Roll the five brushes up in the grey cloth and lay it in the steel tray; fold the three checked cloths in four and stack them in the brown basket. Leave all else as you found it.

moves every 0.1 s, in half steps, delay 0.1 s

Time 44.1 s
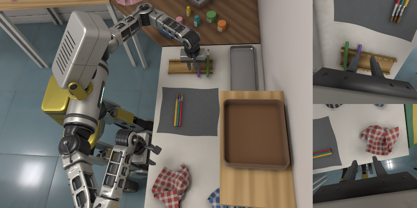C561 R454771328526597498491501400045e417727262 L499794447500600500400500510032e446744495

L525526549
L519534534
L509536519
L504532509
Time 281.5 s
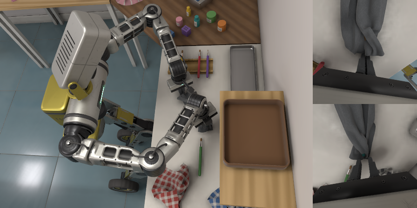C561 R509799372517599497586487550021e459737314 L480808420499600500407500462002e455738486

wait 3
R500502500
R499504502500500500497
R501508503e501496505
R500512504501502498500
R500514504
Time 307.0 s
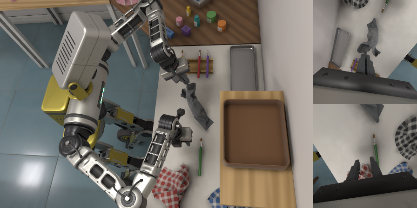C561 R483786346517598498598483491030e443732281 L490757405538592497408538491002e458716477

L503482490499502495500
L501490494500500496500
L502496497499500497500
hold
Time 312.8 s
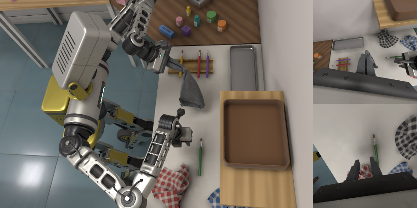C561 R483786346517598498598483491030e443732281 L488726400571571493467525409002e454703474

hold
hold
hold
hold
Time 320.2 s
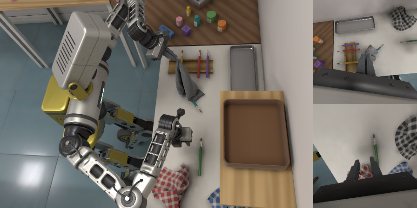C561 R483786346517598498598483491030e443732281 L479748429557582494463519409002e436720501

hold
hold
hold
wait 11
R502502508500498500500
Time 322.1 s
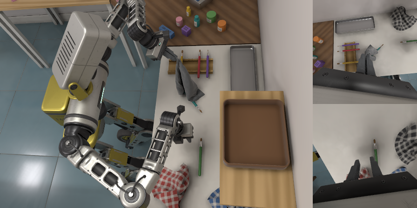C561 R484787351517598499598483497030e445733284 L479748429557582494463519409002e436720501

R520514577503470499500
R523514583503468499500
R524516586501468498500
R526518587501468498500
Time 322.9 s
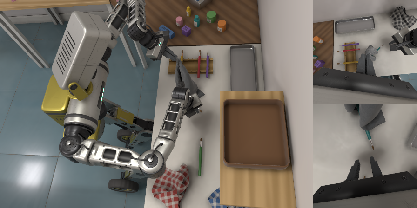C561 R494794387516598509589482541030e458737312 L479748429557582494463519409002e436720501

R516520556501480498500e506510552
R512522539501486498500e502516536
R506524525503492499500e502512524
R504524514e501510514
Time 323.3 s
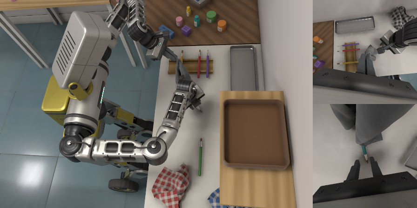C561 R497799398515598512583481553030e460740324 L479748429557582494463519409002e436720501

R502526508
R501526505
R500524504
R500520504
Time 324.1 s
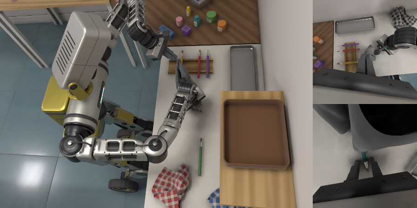C561 R498807400515598513582481553030e460744328 L479747429557582494463519409002e436720501

hold
hold
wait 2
R499506502500500500497
hold
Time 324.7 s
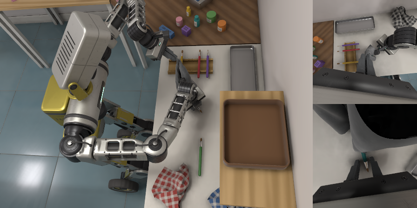C561 R497807400515598512582481553030e460744328 L479748429557582494463519409002e436720501

R501506503501500498497
hold
R502504501503500499497
hold
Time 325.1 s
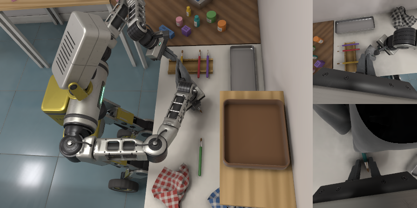C561 R497808400515598512582481553022e460744328 L479748429557582494463519409002e436720501

R502504501500500500497
hold
R502504501501500498497
hold
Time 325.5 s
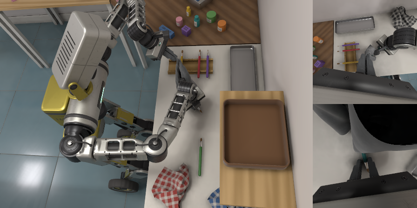C561 R497808400515598512582481553016e460744328 L479748429557582494463519409002e436720501

R502504501502500501497
hold
R500502500500500500497
hold
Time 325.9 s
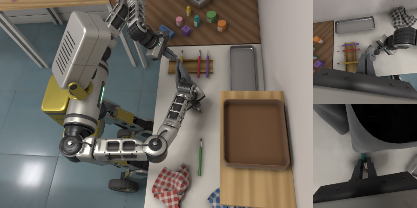C561 R497808400515598512582481553011e460745328 L479747429557582494463519409002e436720501

R501502498500500500497
hold
hold
hold
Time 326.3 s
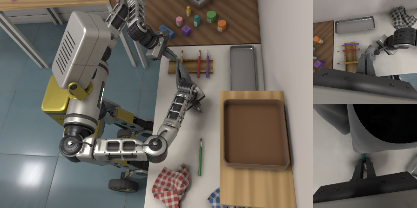C561 R497808400515598512582481553010e460745328 L479748429557582494463519409002e436720501

hold
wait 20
R502500497 L500502500502500501500
R504496493 L502504501
R506492490 L503506499501500503500
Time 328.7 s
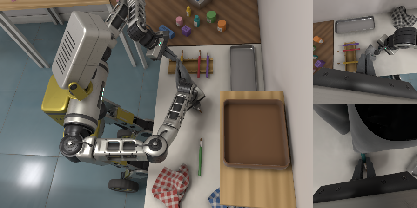C561 R498808400515598512582481553010e460745328 L479748429557582494463519409002e436720501

R507488488 L500506500
R509488484 L500508500501502503500
R511488481500504500500 L503510499
R510490478500506500500 L503510499501502503500
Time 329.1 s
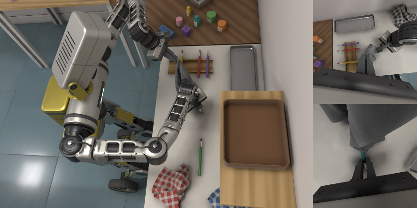C561 R499805397515598512583481553010e460744326 L480749429555583494462519410002e437720501

R511492477500508500500 L500508500502502504500
R512494475500510500500 L500508500
R512494472500512500500 L503510499502502501500
R513494470500512500500 L503510499501502503500
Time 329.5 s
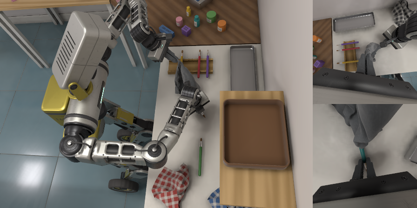C561 R502804391516598511586481547010e460743322 L480751429554584495461519410002e437721501

R513494470500512500500 L502508501501502503500
R513496470500514500500 L502508501501502503500
R513496470500514500500 L502510501502502504500
R513494470500512500500 L501510498
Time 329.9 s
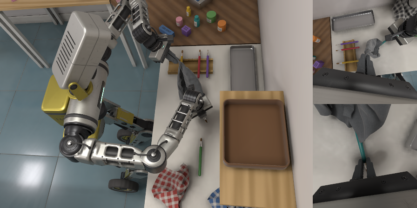C561 R505803385517598510590481538010e459742318 L480753429552585495459519411002e437722501

R513494470500512500500 L501508498502502501500
R510496471500514500500 L503508499501504503500
R506498469500514500500e496494479 L502510501
R505500468500514500500e496492479 L502510501501502503500
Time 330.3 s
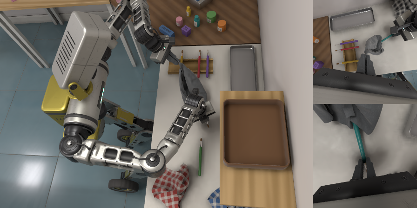C561 R507802378518598508594481529010e458742314 L481755429550587494456519412002e438722501

R505500468500514500500 L500508500502502504500
R502500469500514500500 L501508498
R502502469500514500500 L503510499501502503500
R502502469500514500500 L502510501501502503500
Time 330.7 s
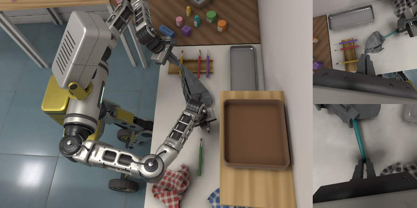C561 R508802371519598506596480519010e457741309 L481757429548588495455520413002e438723500

R501502466500514500500 L502508501
R501500466500516500500 L501508498502502501500
R500500468499516502500 L501508498502502504500
R502500469499514502500 L502510501502502504500
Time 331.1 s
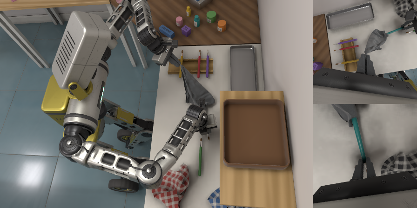C561 R508802364519598504598480508010e456741304 L481759429547588495453520414002e439724500

R503500467500514500500 L502510501
R500502468500514500500 L502508501501502503500
R500502468500514500500 L502508501501502503500
R500502468500512500500 L503508499501502503500
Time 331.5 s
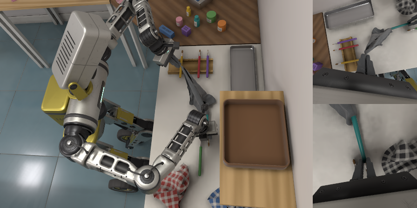C561 R508802357519598502598481497010e454741300 L482761429544590495452520415002e439724500

R500500465500508500500e492490479 L501508498501502503500
R500502465500506500500e490492478 L501508498502502504500e503498499
R500502465 L502510501e502496497
R498502464 L502508501502502501500e500500500
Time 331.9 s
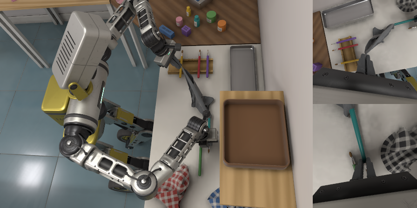C561 R508802350519598501598481491010e452740295 L482763429542591496450519416002e440725500

R498502464 L502508501501502503500
R498504464 L502508501501502503500
R498504464 L500510500501502503500
R498502464 L500510500501502503500
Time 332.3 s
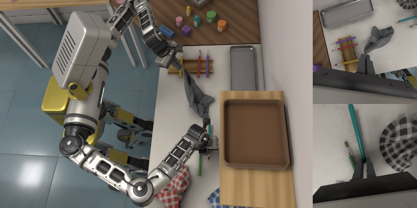C561 R508803342519598501598481491010e449740290 L483765429541591496448519416002e440725500

R498502464 L503510499502502504500
R497504466 L503508499
R497504466 L501508498502502501500
R497502466 L500508500502502501500
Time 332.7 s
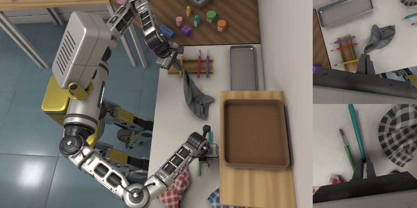C561 R508804334519598501598481491010e445740285 L483767429539592497447519417002e441725499

R498502471 L502508501501502503500
R499502478 L502506501
R499500486
R499500490 L500502500502500501500
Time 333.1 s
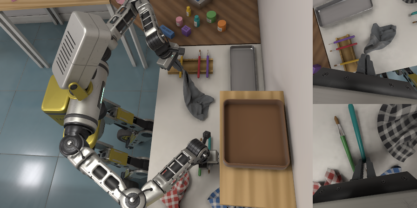C561 R507804328519598501598481491010e442741281 L483769429537593497446519418002e441726499

R499500495
hold
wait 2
R502502501
R500506500
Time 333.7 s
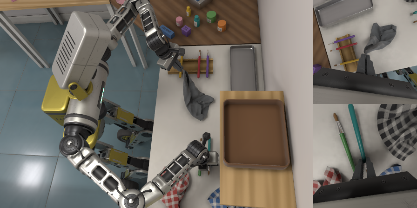C561 R507804327519598501598481491010e442741280 L483769429537593497446519418002e441726499

R500508500
R500510500
R500510500
R500510500
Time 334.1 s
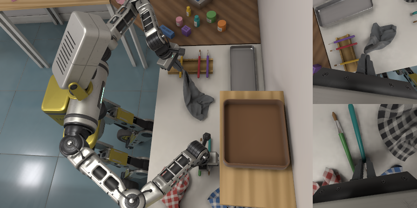C561 R507806327519598501598481491010e442742281 L483769429537593497446519418002e441726499

R500508500
R500506500
R500504500
hold
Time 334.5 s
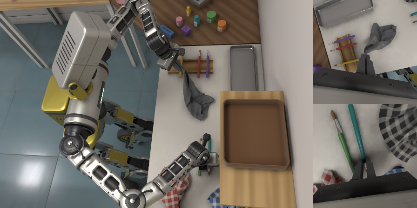C561 R507807327519598501598481491010e442742281 L483769429537593497446519418002e441726499

hold
hold
R498500499500500500514
hold
R500500500
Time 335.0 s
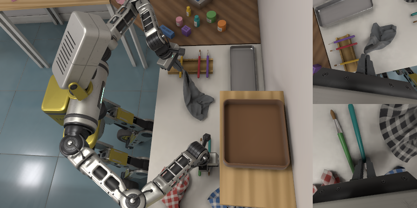C561 R507808327519598501598481491010e442742281 L483769429537593497446519418002e441726499

hold
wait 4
R500500500 L501496498498500499500
R500496500 L501492494
R499492502 L502484489498500496500
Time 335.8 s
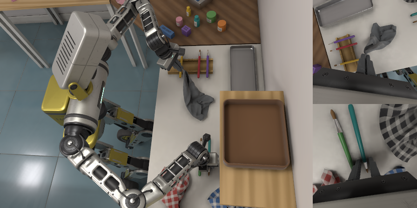C561 R507807327519598501598481491024e442742281 L483768429537593497446519418002e441726498

R497488501 L503478488499498495500
R497484501 L502472485498496492500
R496482502 L504466481498496492500
R493480505e499484497 L504462477496498491500
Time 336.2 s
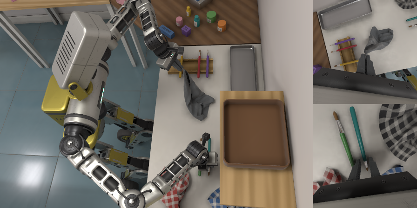C561 R506805327519598501598481491024e442741280 L484763425542591496448520417002e444723496

R488478509 L504462477496498491500
R483478518 L504462477496496491500
R477478524 L506462478496496491500
R474478529 L504462477497496489500e509474484
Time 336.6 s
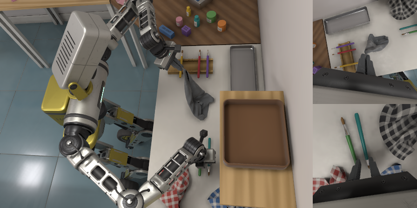C561 R504801330519598501598481491024e441739280 L485756421547588495451521415002e446720494

R471478530503500499500 L503462479497496489500
R472480532507500500500 L504460477496496491500
R476482530510498499500 L504460477496498491500
R477484528513498501500 L506460478497498489500
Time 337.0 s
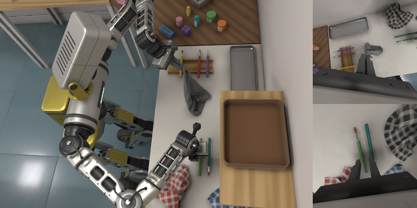C561 R498796336520598503598480491024e441737279 L486747416554584494456523413002e448715490

R478484526518498501503 L506462478494496490500
R480484526519496499500 L504462477496496491500
R480486523519496499500 L503460479497496489500
R481486524522496499500 L504460477497496489500
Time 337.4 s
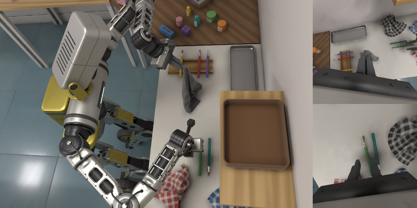C561 R493792342520597515598481491027e438738276 L487739411560580493459523412002e450711485

R481486524522496499500 L504460477496496491500
R482486522519496499500 L505462480496498491500
R481486521519498499503 L504464481496498491500
R484488519516498500500 L503470483496498491500
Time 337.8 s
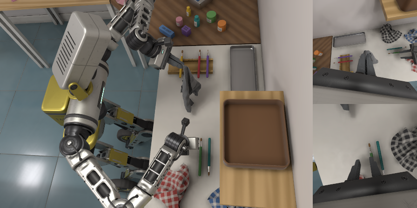C561 R489789347520593530598482491027e434739273 L488730406566575493463524410002e452706480

R487490514512498500500e491494492 L502476485497498494500
R491494511509498501500e492496493 L502482489498498496500
R496496507507498500500 L501488494499498497500
R498498503
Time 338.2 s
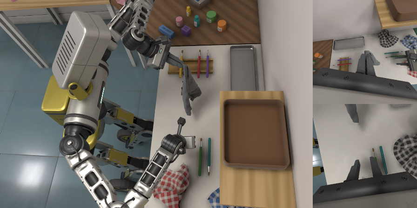C561 R486787350520590539598482490030e432739271 L488724403570571492466524409002e453703477

hold
hold
hold
hold
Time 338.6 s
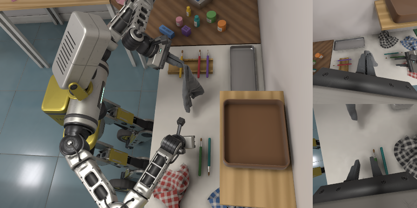C561 R486786351520589541598482491030e432740271 L488724403570571493467524409002e453703477

hold
hold
hold
hold
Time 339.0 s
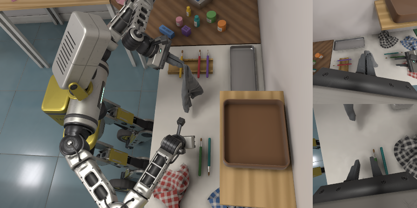C561 R486786351520589541598482491030e432740271 L488724403570571493467524409002e453703477

hold
hold
hold
hold
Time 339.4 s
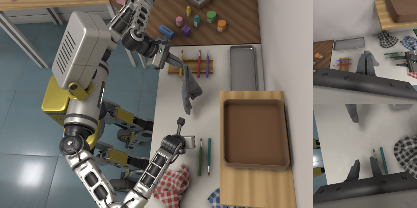C561 R486786351520589541598482491030e432740271 L488724403570571493467524409002e453703477

hold
hold
hold
hold
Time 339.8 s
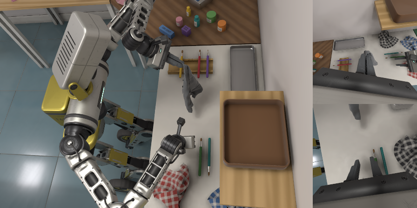C561 R486786351520589541598482491030e432740271 L488724403570571493467524409002e453703477

hold
hold
hold
hold
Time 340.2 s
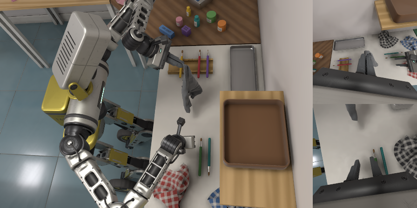C561 R486786351520589541598482491030e432740271 L488724403570571493467524409002e453703477

hold
hold
hold
hold
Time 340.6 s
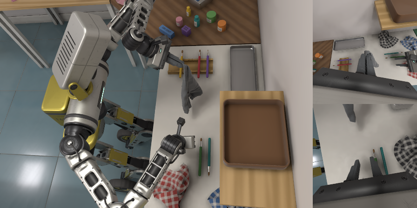C561 R486786351520589541598482491030e432740271 L488724403570571493467524409002e453703477

hold
hold
hold
hold
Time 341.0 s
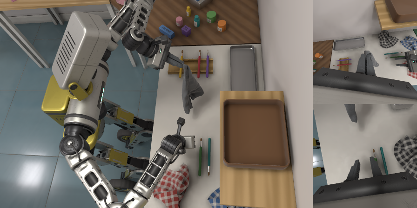C561 R486786351520589541598482491030e432740271 L488724403570571493467524409002e453703477

hold
hold
hold
hold
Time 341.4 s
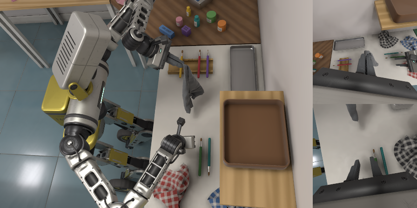C561 R486786351520589541598482491030e432740271 L488724403570571493467524409002e453703477

hold
hold
hold
hold
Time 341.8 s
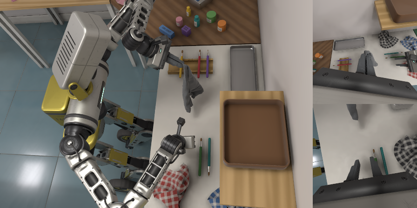C561 R486786351520589541598482491030e432740271 L488724403570571493467524409002e453703477

hold
hold
hold
hold
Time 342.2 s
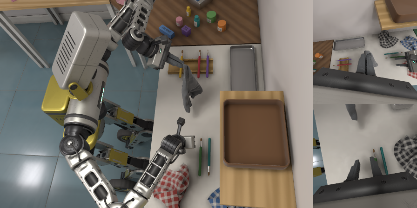C561 R486786351520589541598482491030e432740271 L488724403570571493467524409002e453703477

hold
hold
hold
hold
hold
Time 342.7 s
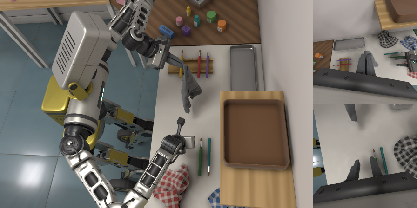C561 R486786351520589541598482491030e432740271 L488724403570571493467524409002e453703477

hold
hold
hold
hold
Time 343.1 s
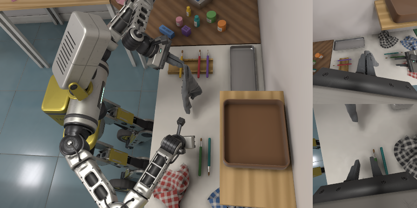C561 R486786351520589541598482491030e432740271 L488724403570571493467524409002e453703477

hold
hold
hold
hold
L500498500e496492502
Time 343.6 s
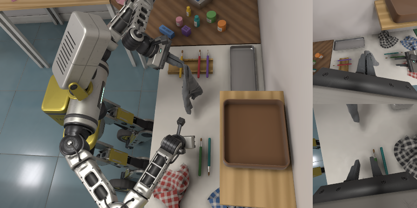C561 R486786351520589541598482491030e432740271 L488724403570571493467524409002e453703477

R500492500e500490500 L500490500e496484502
R500478500e500478500 L500478500e499476502
R500464500e500464500 L500464500e500464500
R500452500e500456500 L500452500e500456500
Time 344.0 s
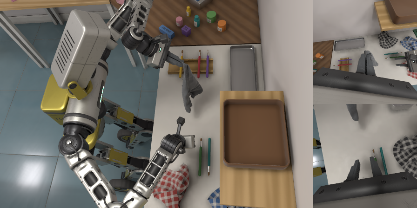C561 R486783351520589541598482491030e432735271 L488720403570571493467524409002e452698477

R500444500e500452500 L500444500e499452497
R500450500e500454500 L500450500e498454499
R500458500e500458500 L500458500e500458500
R500460500e500460500 L500460500e500460500
